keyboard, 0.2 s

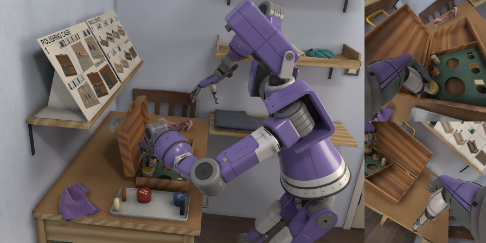R 144 594 1657, 0 100 0, -100 0 5, 96, tips 15 -12 123, 21 106 124, 4 106 125, -13 107 122. L -95 731 1261, -2 100 1, 41 2 -91, 10, tips 15 -32 124, 23 -53 125, 6 -61 125, -10 -43 56. Base. Camera 826, 2 39 92, 100 -5 0

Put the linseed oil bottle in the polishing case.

L> f2 w1 x10
